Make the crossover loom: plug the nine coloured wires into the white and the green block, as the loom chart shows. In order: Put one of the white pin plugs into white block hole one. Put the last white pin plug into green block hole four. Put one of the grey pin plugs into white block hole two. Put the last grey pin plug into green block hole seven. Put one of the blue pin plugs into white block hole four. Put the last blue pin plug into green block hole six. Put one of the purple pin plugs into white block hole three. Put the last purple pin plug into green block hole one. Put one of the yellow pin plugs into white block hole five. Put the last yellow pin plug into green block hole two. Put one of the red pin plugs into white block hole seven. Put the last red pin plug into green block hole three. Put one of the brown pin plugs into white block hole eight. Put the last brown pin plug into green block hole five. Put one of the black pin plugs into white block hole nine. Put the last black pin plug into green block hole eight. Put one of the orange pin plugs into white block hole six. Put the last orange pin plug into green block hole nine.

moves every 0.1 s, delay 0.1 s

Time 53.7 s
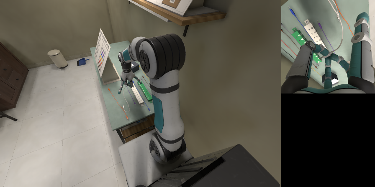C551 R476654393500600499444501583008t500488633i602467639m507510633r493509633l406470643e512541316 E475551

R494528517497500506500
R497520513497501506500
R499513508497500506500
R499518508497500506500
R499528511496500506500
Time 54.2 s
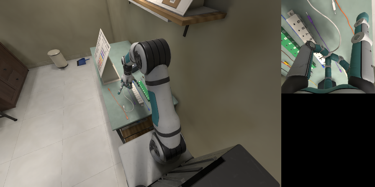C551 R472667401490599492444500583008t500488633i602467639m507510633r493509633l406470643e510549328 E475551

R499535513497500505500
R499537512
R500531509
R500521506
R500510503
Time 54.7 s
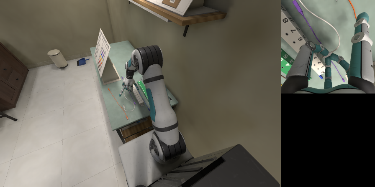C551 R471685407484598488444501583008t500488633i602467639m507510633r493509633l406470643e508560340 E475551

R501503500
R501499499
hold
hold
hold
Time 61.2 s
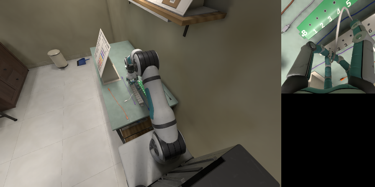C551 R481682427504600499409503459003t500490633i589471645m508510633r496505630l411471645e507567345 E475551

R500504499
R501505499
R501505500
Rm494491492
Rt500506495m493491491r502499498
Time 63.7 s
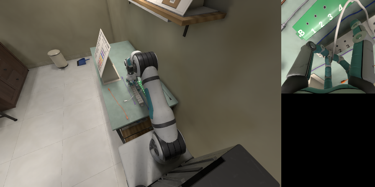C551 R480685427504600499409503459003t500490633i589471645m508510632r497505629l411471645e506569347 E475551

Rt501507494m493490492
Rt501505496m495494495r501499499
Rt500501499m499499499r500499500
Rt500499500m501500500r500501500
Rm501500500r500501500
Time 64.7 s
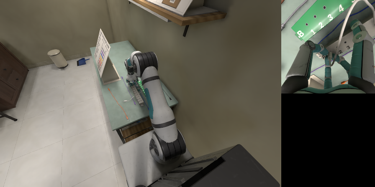C551 R480686427504600499409503459011t500485632i590471644m510513632r494507629l410471644e506569346 E475551

Ri516495490l485495490
R501496499r498503502l488496491
R502489497501500501500i507497495l492497493
R502483496501500502500i506498495l494498495
R502481496501500503500
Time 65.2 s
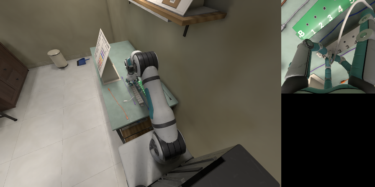C551 R481683426503600500409502459018t500483632i608465633m510514632r491513632l390464631e507566344 E475551

R502486497500500503500
R502492498
hold
Ri501500499
Rt500503500m499498500r502498500
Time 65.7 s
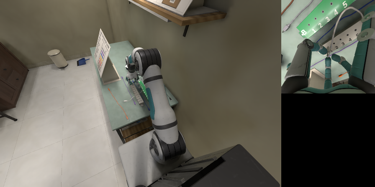C551 R481679426500600500409500459018t500483632i612464630m510514632r490513632l387463629e509563343 E475551

Rt500505500m497496500r503496500
Rt500505500
Rt500505500m497496500r503496500
Rt500505500m497496500r503496500
Rt500505500m497496500r503496500
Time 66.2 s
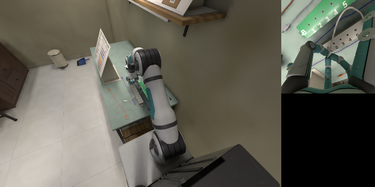C551 R481679425500600500409500459005t500490632i613464629m507509633r494508633l387463629e508563343 E475551

Rt500505500m497496500r504495501
Rt500505500m496495501r505495501
Rt500505500m494495501r505494500
Rt500501499m493494499r502498498
Rt500503497m494496497r504497497
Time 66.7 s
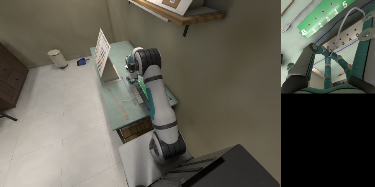C551 R481678426500600500409500459000t500492636i613464629m506505637r494506637l387463629e508563343 E475551

Rt500506495i498500502m495497495r505495496l501501501
Ri494502505l503501503
Rm496497496l504501503
Ri495501504l504501503
Ri495502504l504501503
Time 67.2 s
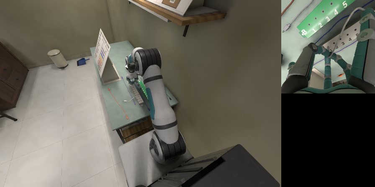C551 R481678426500600500409500459000t500493635i607465634m506504636r494506636l392465633e508563343 E475551

Ri495501504l506502504
R501502499t500508494i497501502m494495494r506493495l505502504
R501504499t500514488i498501502m490490489r510488489l504501503
R501507499t500520481i496501503m487485482r514483483l505502503
R501509499t500521479i494502504m486484480r515482481l506502504
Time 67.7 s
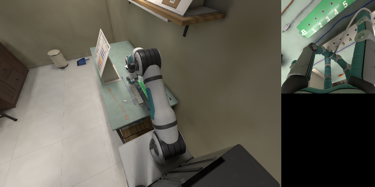C551 R481679426500600500409500459000t500494633i602467638m505503635r495505635l399467638e508563343 E475551

R501511499i496501503l506502504
R501513499t500520481i496501502m486485481l506502504
R501514498i497501502l507502504
R502514498r514482483
Ri497501502l504501502
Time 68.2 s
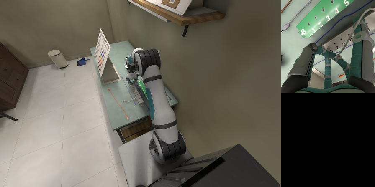C551 R480680427500600500409500459000t500494632i596469642m506503634r495505634l408470644e508564345 E475551

Ri498501501l503501501
hold
hold
R502506499t500519483i499500500m486485483r513483484
R502504499t500509492i504498497m493494493r507492494l494498497
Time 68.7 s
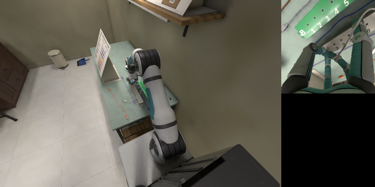C551 R481681426500600500409500459000t500494633i593470643m506503634r495505634l411471645e508564344 E475551

R502501499t500487507i512496492m508515507r492513508l484495491
R502499499t500470513i515495490m518529512r483525512l482494489
R501497499t500465513i514496490m518530512r477533512l485495490
R501495499t500474507i509497492m515522506r484523506l490497491
R501495499t500489501m507511501r492511501
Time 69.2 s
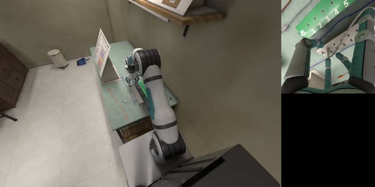C551 R481680426500600500409500459065t500460646i610464632m523532647r475534647l390464632e508564343 E475551

R501496499i503499497r498503500l496499496
R501496500i503499498m501501500l498499498
R501496500t500498501
R501496499l497499498
R500495499l496499496
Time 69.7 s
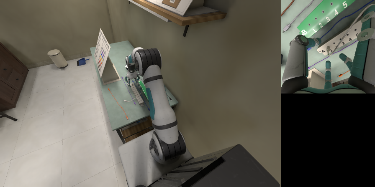C551 R481678426500600500409500459074t500455647i612464630m526536647r473537647l390464632e509563343 E475551

R500495499i501500499
R501495500
R501494499
R501491499
R501490499
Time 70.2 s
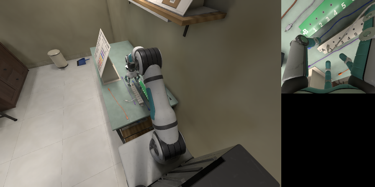C551 R481675425500600500409500459074t500455647i612464629m526536647r473537647l387463629e509561341 E475551

R501490500
R501489500
R501489499
R501489499
R501489499
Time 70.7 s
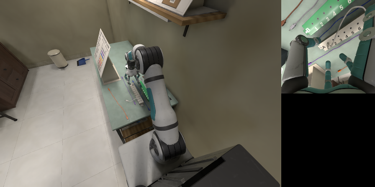C551 R481669425500600500409500459074t500455647i613464629m526536647r473537647l387463629e510559340 E475551

R500489500
R500488500
R501485500
R501480499
R501477499
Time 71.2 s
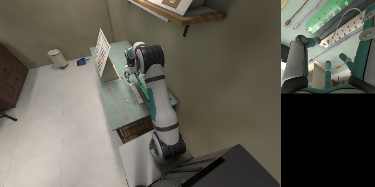C551 R481662425500600500409500459074t500455647i613464629m526536647r473537647l387463629e510557337 E475551

R501476499
R501477499
R501481500
R501489500
hold
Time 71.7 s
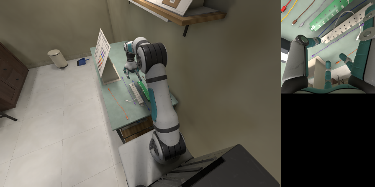C551 R481651426500600500409500459074t500455647i613464629m526536647r473537647l387463629e511554335 E475551

R501499499
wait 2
R500503494500508500500t500504496m498497497r502497498
R500507487500518500500t500508492m496494493r504494494
R499511481501527500500t500510489m494492489r506492490
R498514477501534500500t500510490m494492490r506492489
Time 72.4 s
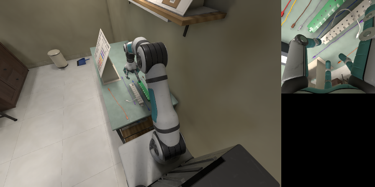C551 R481654422500600500403500477062t500461641i613464629m523531642r477532642l387463629e511551332 E475551

R498516473500538500500t500510494m494492493r506492492
R498517472499540500500t500507497m494492497r506492496
R498517472500541500500r506492499
R498517473500541500500t500503499m496495499r503495499
R498517472500541501500t500503500r502496500
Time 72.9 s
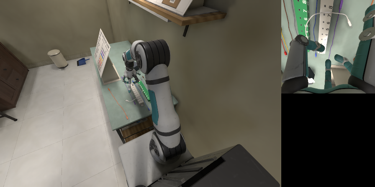C551 R479663407500600500413500550034t500473633i613464629m515520633r486520633l387463629e511547326 E475551

R498517472500541501500t500504500r501498500
R499517472499541500500t500504500
R499517472499541500500t500502499i500500501r501499499l501500501
R498517472500541500500t500504498i497501503m498497499r502497498l504501503
R498517472500540500500t500501500i499500500m500499500r501499499l500500501
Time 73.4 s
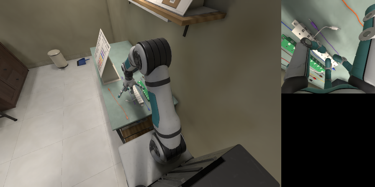C551 R478674392500600500475500597027t500478632i613463629m513517632r487517632l387463629e510544321 E475551

R499515475500537501500t500502499i499500501m499499499r502498499l501500501
R499513478500532501500t500499501i504499496m501501501r499502501l498499498
R500509484500524500500t500499501i504499496l499500499
R500506490500515500500
R500502495500507500500i504499496
